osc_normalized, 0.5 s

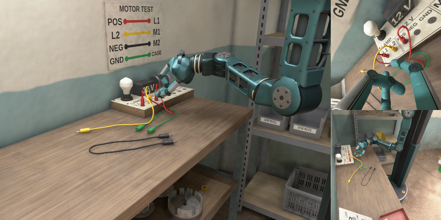R 480 -201 103, 74 -5 -67, -67 -2 -74, 32, tips 0 30 106, 19 11 153, -18 11 152. Base. Camera 206 673 359, 26 -90 -34, -96 -28 1

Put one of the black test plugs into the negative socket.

[-0.135, 0.256, 0.051, -0.066, 0.362, 0.423, 0.57, 0.000, 0.000, 0.000, 0.000, 0.000, 0.000, 0.000, 0.000, 0.000, 0.000, 0.000, 0.000]
